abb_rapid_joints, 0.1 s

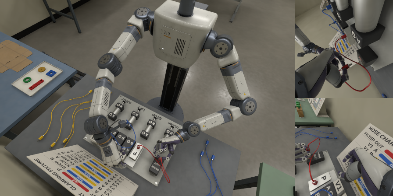R joints 74 3 -69 36 92 -56 -13, 708 53 151, -23 26 -94, 75 66 0, 21, tips 15 22 124, 15 72 125, 6 43 74, -10 40 66, -22 40 59. L joints 19 47 -44 104 -7 -14 -25, 618 200 109, 95 17 -26, -18 98 0, 3, tips 19 -33 107, 21 -57 108, 6 -46 61, -10 -44 55, -22 -43 50. Torso joints 764. Base. Camera 814 211 897, -51 -26 -82, -50 87 3
T_ROB_R: MoveAbsJ [73.7,2.8,-68.9,35.8,92.2,-55.6,-13.3], vmax, fine, tool0;
T_ROB_R: g_MoveTo 21.2;
T_ROB_R: Set_thumb [15.0,21.7,124.2];
T_ROB_R: Set_index [15.0,72.3,124.9];
T_ROB_R: Set_middle [6.2,43.5,73.7];
T_ROB_R: Set_ring [-9.8,40.3,66.1];
T_ROB_R: Set_little [-21.7,39.5,59.4];
T_ROB_L: MoveAbsJ [19.4,46.5,-43.7,104.0,-7.3,-14.3,-25.1], vmax, fine, tool0;
T_ROB_L: g_MoveTo 2.9;
T_ROB_L: Set_thumb [18.7,-33.3,107.0];
T_ROB_L: Set_index [21.0,-56.6,107.8];
T_ROB_L: Set_middle [6.5,-45.8,61.0];
T_ROB_L: Set_ring [-10.2,-43.8,54.7];
T_ROB_L: Set_little [-22.4,-42.5,49.9];
Set_torso [764.2];
Set_base [0.0,0.0,0.0];

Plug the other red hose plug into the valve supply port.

T_ROB_R: MoveAbsJ [73.6,2.9,-69.1,36.2,92.0,-55.5,-12.9], vmax, fine, tool0;
T_ROB_R: g_MoveTo 21.0;
T_ROB_R: Set_thumb [14.9,21.8,124.2];
T_ROB_R: Set_index [14.9,71.8,124.9];
T_ROB_R: Set_middle [6.6,43.7,74.3];
T_ROB_R: Set_ring [-9.8,40.3,66.3];
T_ROB_R: Set_little [-20.9,39.8,59.3];
T_ROB_L: MoveAbsJ [18.1,45.4,-42.5,103.5,-8.8,-13.5,-25.3], vmax, fine, tool0;
T_ROB_L: g_MoveTo 0.0;
T_ROB_L: Set_thumb [17.9,-43.3,101.1];
T_ROB_L: Set_index [20.6,-45.5,99.5];
T_ROB_L: Set_middle [6.5,-44.8,62.0];
T_ROB_L: Set_ring [-10.3,-43.9,53.9];
T_ROB_L: Set_little [-22.1,-42.6,49.9];
Set_base [0.0,0.1,0.0];
